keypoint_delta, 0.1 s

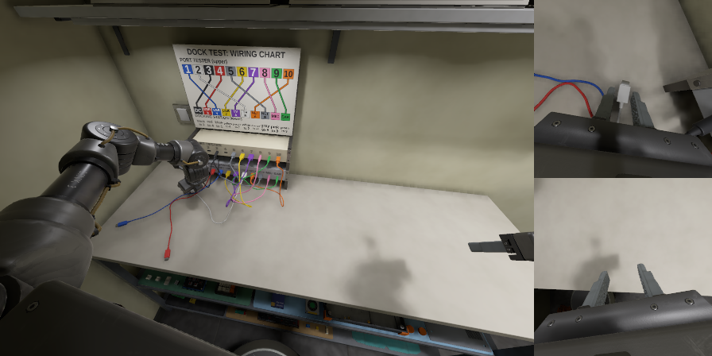R 504 408 207, -2 90 43, 100 -1 6, 50. L -347 632 600, -41 84 36, 65 0 76, 29. Base. Camera 652, 0 69 73, 100 0 0

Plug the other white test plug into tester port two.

R500500500 L500503500497501497503501504 B500500500
